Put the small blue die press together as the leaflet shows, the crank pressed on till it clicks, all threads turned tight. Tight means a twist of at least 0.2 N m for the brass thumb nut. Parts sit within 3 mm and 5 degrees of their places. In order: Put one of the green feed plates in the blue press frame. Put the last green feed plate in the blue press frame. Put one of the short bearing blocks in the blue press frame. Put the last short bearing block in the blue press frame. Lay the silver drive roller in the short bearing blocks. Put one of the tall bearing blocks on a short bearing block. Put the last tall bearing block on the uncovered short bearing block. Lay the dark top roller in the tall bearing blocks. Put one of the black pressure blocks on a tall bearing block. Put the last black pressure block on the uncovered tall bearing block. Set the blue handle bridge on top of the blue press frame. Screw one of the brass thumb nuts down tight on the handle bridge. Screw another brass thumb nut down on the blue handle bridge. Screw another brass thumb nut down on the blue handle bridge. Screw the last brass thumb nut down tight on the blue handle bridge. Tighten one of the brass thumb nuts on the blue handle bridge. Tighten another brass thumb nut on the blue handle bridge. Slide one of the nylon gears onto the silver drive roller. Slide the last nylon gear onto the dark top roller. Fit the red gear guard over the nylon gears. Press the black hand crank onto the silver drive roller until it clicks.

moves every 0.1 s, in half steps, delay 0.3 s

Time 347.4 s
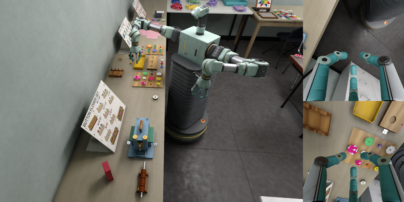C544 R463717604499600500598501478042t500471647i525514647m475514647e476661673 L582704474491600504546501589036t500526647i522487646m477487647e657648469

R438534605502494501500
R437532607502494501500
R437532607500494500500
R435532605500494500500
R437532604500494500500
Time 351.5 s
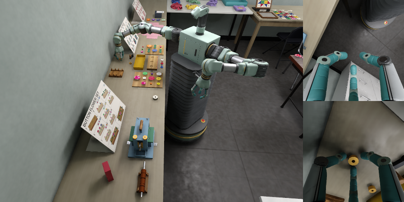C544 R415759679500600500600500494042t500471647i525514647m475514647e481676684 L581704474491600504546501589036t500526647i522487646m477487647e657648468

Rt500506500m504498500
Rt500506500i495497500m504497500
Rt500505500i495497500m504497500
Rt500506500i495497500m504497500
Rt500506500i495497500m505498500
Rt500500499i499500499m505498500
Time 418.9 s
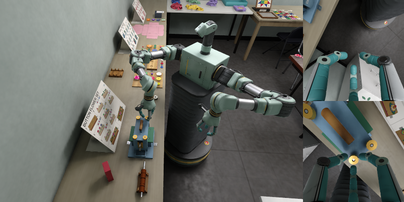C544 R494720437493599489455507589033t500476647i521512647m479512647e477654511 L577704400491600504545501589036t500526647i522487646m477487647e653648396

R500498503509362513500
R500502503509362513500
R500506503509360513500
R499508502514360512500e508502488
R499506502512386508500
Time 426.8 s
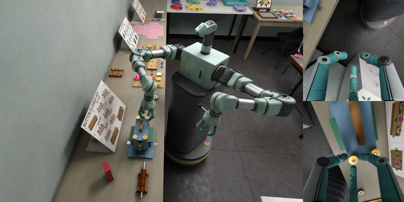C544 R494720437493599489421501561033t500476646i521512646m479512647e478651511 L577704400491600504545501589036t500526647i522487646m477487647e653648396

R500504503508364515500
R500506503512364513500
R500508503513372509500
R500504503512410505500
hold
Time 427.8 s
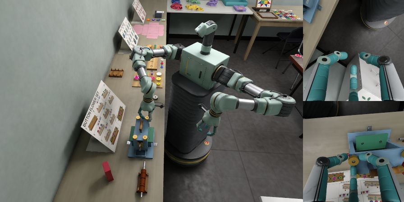C544 R494722437495600492439491422033t500476646i521512646m479512647e480648509 L577704400491600504545501589036t500526647i522487646m477487647e653648396

Rt500504501i497498501
Rt500504500i496498500m504497500
Rt500506500i495497500m505497500
Rt500506500i495497500m505497500
Rt500501500i499500500m502499500
Rt500503497i495497497m505497497
Rt500507496i491494495m509495495
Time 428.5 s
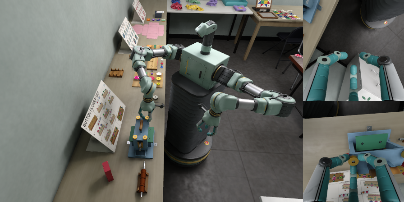C544 R494722437495600492439491422023t500480647i517510647m483510647e480648509 L577704400491600504545501589036t500526647i522487646m477487647e653648396

Rt500510495i488493493m511493493
Rt500509496i489493494m510494494
R502496504498508499500m510494495
R502496504497548497500
R502496504495592493500
R500496503494622492500
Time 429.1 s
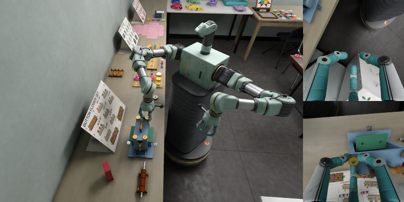C544 R494722437495600492439491422021t500481646i516509646m485509646e480648509 L577705400491600504545500589036t500526647i522487646m477487647e653648396

R500496503494632489500
R500496503491636489500
R502496501491636489500
R502496501491636489500m509492495
R502496501494636489500e497524495
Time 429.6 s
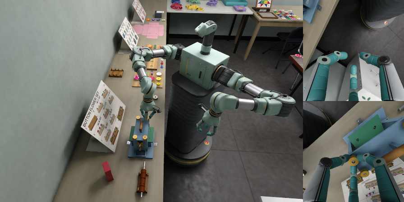C544 R494722437495600492403493475021t500481646i516509646m485510646e480650509 L577704400491600504545501589036t500526647i522487646m477487647e653648396

R502496501494638489500
R502496501492638491500
R502496501491638489500
R502496501491636489500
R499496502491636489500
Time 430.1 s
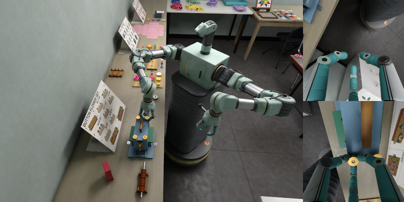C544 R494722437495600493430502572021t500481646i516509646m485509646e479654509 L577704400491600504545501589036t500526647i522487646m477487647e653648396

R499498502492636491500
R499496502492638491500
R499496502492638491500i490495495m508492495
R499498502491638489500
R499496502491636489500e497534497
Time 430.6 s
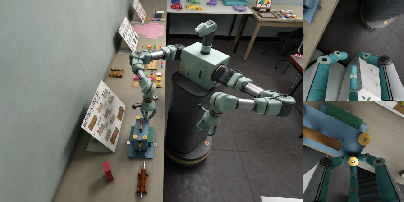C544 R494722437495600492538509592020t500481646i516509646m485509646e478659510 L577704400491600504545501589036t500526647i522487646m477487647e653648396

R499496502491636489500
R499498502494636489500
R499498502494636489500
R499496502492636491500
R497496503492638491500
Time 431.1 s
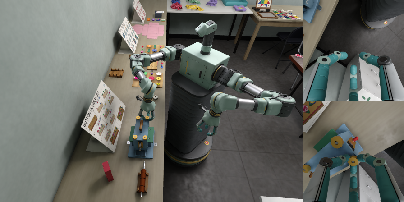C544 R494722437495600492599506512021t500481646i516509646m484509646e477665510 L577705400491600504545501589036t500526647i522487646m477487647e653648396

R499496504492638491500
R499498504492638488500
R500498503492628491500
R500498503495590493500i491494496m509491495
R500496503497546497500
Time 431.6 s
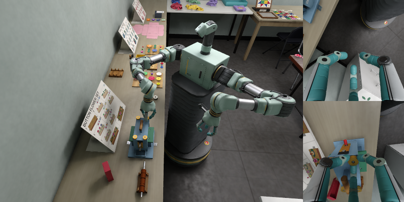C544 R494722437495600492568498426021t500481646i516509646m484509646e477670509 L577705400491600504545501589036t500526647i522487646m477487647e653648396

hold
hold
hold
Rt500507498i493495497m507493496
R502498504497500500500t500502499i497498499m502498499
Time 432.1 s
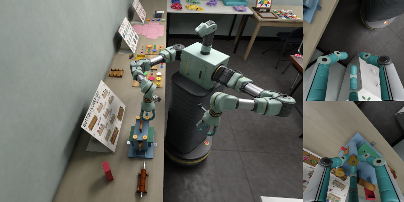C544 R494722437495600492513493401021t500481646i516509646m484509647e477674509 L577704400491600504545501589036t500526647i522487646m477487647e653648396

R502498504496500502500t500499500i501500500m499500500
R500500506497492503500t500498500i502501500m498501500
R500496503499452507500t500497500i503502500m497501500
R500492503502408513500t500497500i503502500m497501500
R500488503505376515500e499474502
R502486504508364515500e501470498
R500490503509362513500m498503500e503468497
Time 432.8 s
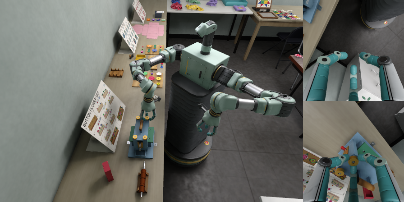C544 R494722437494599490528492404027t500478646i519511646m482510647e476672510 L577705400491600504545501589036t500526647i522487646m477487647e653648396

R500494503511362515500t500499500
R500496503508364515500i501500500
R502496504508364515500
R502498504508364515500
R500498503510362516500
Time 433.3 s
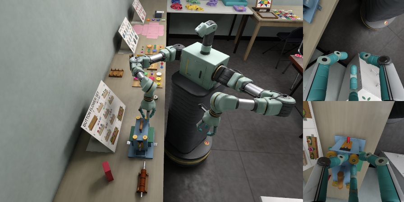C544 R494721437493599490597504476031t500476646i520512646m479512647e476665510 L577705400491600504545500589036t500526647i522487646m477487647e653648396

R500496503510362516500
R500496503511362515500
R500496503509364513500
R500498503509364513500
R499498504508362515500
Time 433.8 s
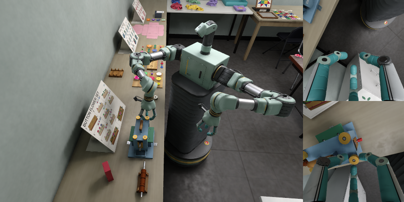C544 R494721437493599489568513572032t500476646i521512646m479513647e477658511 L577704400491600504545501589036t500526647i522487646m477487647e653648396

R502498504508362515500
R502496504508362515500
R502496504510364516500
R500496503510362516500
R500498503510362516500
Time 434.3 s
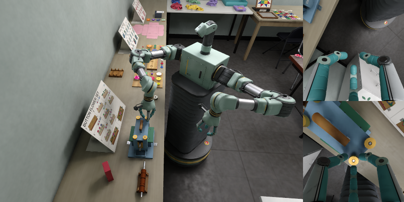C544 R494721437493599489479509597032t500476646i521512646m479513647e478654511 L577704400491600504545501589036t500526647i522487646m477487647e653648396

R500498503509362513500
R499498504509364513500
R499500504509364513500
R500504503509362513500
R499508502511362512500
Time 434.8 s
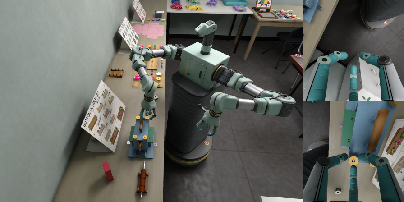C544 R494721437493599489404496529032t500476646i521512646m479513647e479649511 L577705400491600504545501589036t500526647i522487646m477487647e653648396

R500508500513370509500
R500506503510410506500
R502502504506454502500
hold
R500496503
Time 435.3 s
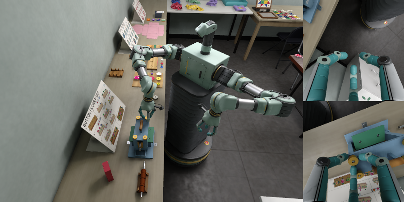C544 R494722437495599491434490426032t500476646i521512646m479513647e481647509 L577705400491600504545501589036t500526647i522487646m477487647e653648396

hold
hold
Rt500504500i497499500m504497500
Rt500505500i496498500
Rm504497500
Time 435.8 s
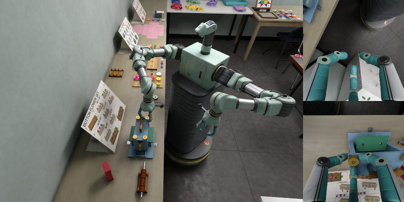C544 R494723437495600492443491418032t500476646i521512646m479513647e481647509 L577704400491600504545501589036t500526647i522487646m477487647e653648396

Rt500505500i496498500m505497500
Rt500499500i496498500m505497500
Rt500501499i499499499m502499499
Rt500509496i490494495m511494494
Rt500517492i481489488m519489487
Rt500521489i476486484m525486483
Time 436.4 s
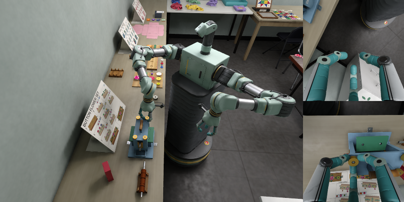C544 R494723437495600492443491418023t500480647i517510647m483510648e481647509 L577704400491600504545501589036t500526647i522487646m477487647e653648396

Rm524486484
Ri478486485
R500496503499502502500t500519490
R500496503500510500500m523485484
R500496503497546497500
R500496503495586493500e496516499
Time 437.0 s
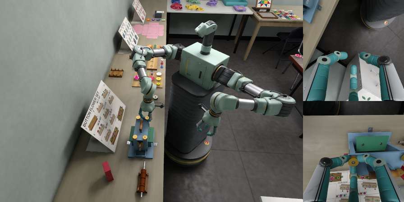C544 R494723437495600492443491418019t500482646i515510645m485509646e481647509 L577705400491600504545501589036t500526647i522487646m477487647e653648396

R500496503492616491500
R500496503492628491500m521483485
R502498501492632491500
R502496501492632491500i474490485m517481486
R503496500492632491500
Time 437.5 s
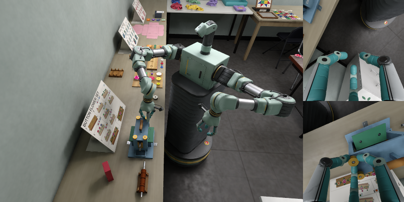C544 R494723437495600492409492458019t500482646i517507646m488511645e480649509 L577704400491600504545501589036t500526647i522487646m477487647e653648396

R500496500491634489500i472493484m514477486
R500496500491634489500i471494484m513476486
R498496499492634491500i471495484m512474486
R500496500492634491500
R505496504494634489500t501520490i475500487m511470485
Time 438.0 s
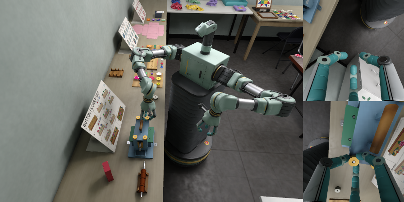C544 R494723438495600492416500555020t500482646i519504646m491514645e479652510 L577704400491600504545501589036t500526647i522487646m477487647e653648396

R505496504492634491500t501520490i476504489m510466485
R502496504492626491500t501519490i474508489
R507496504495588493500t501518490i477512491m510465484
R509494505495546496500t501518490i478516492
R510494506498516499500t500516491i482502490m512475487
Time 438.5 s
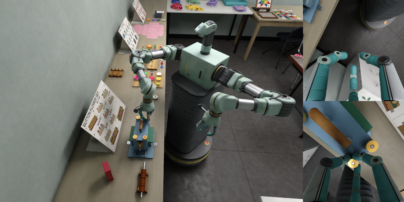C544 R493723437495600492503508600016t500484645i513495642m493518644e478655509 L577705400491600504545500589036t500526647i522487646m477487647e653648396

hold
hold
hold
hold
Rt500513493i486502493m509480491
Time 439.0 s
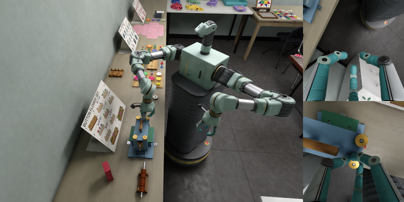C544 R493723437495600492532510594017t500485645i512492641m500520642e478656510 L577705400491600504545500589036t500526647i522487646m477487647e653648396

Rt500503498i495507499m500486497
Rt500491501i508514504m486494503
Rt500487502i514518506m479498505
Rt500487502i515520506m476499505
Rt500492501i513515503m480500503
Rt500498500i502509501m489496501
Rt500501500i497504500m497496500
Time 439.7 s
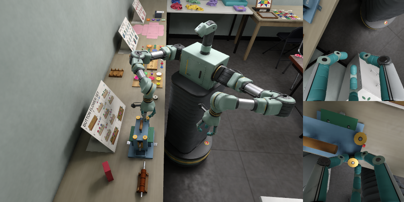C544 R494723437495600492532510594034t500473646i523507646m483518646e478656510 L577704400491600504545501589036t500526647i522487646m477487647e653648396

Rm501497500
R499496504i497499500m503499500
hold
hold
R502496504499500502500e498512499
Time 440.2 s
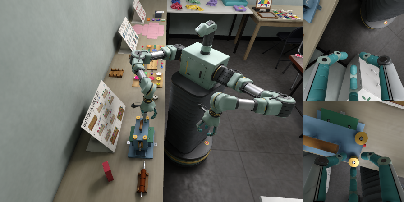C544 R494723437495600492532509594041t500472647i525515647m475514647e478656510 L577705400491600504545500589036t500526647i522487646m477487647e653648396

R502492504495498503500e497508500
R502490504
hold
R500496503
R500504503504498498500
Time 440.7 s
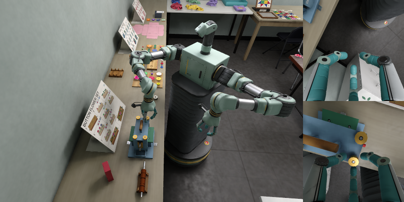C544 R494722437494599490531511594040t500472647i524514647m476514647e477657511 L577705400491600504545500589036t500526647i522487646m477487647e653648396

R500506503505498497500
hold
hold
R500498503
hold
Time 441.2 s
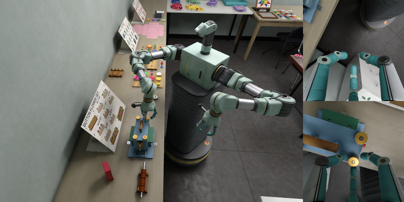C544 R494723437495600492530509595040t500472647i524514647m476514647e478657510 L577705400491600504545501589036t500526647i522487646m477487647e653648396

hold
Rt500505500i495497500m505497500
R500496503
Rt500505500i495496500m505497500
Rt500505500i495496500m505497500
Rt500505500i499499499m505497500
Rt500505500m505497500
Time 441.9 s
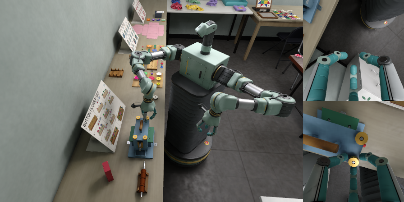C544 R494723437495600492530509595031t500477647i520512647m480512647e478657510 L577705400491600504545501589036t500526647i522487646m477487647e653648396

Rt500505500m501500499
Rt500504498i492495497m507496496
Rt500511494i483490492m516490490
Rt500513492i480488490m520487488
Ri483490491m519488489
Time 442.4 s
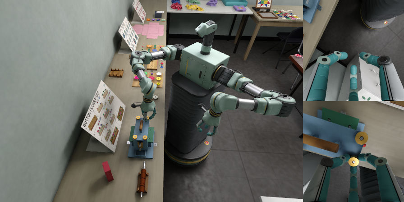C544 R494723437495600492530509595024t500482647i518511646m483511647e478657510 L577705400491600504545501589036t500526647i522487646m477487647e653648396

R500496503500502500500t500513494
hold
Rm518489490
hold
R499498502499502502500
R499498502498524499500
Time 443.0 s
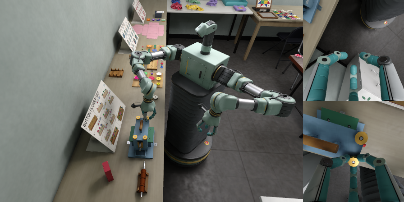C544 R494723437495600492531509595020t500482646i516509646m484509646e478657509 L577704400491600504545501589036t500526647i522487646m477487647e653648396

R500498503495562496500t500514493i482490490m519488489
R500498503495576493500t500516492i480489488m521486487
R497498503497554495500t500518491i476489486m522484485
Rt500519490i472491485m520482485
Ri471493484m518481486
R498498506i470493484m518480486
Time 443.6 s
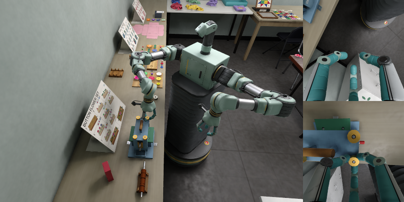C544 R494723437495600492562509578020t500483646i519505646m488511646e478659509 L577705400491600504545501589036t500526647i522487646m477487647e653648396

hold
Ri470494484m517479486
hold
R498498506498524499500i469495484
R498498506495566496500
R498498506495580493500
R500498503497556495500i471498484m519478484
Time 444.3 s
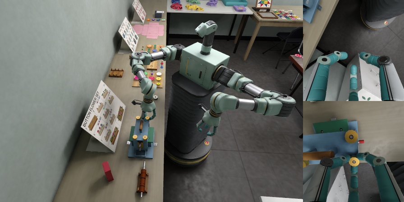C544 R494723437495600492566509575019t500483646i519506646m487509646e478659509 L577705400491600504545501589036t500526647i522487646m477487647e653648396

Ri471501485m518475483
hold
Ri470504485m516471483
hold
Rt501517491i470505486
